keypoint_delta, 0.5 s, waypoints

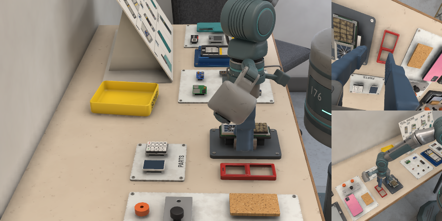R 136 584 924, 0 99 -11, -7 -11 -99, 47. Camera 652, -2 48 88, 100 3 0

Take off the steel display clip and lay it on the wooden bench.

R488495591499502484499493485
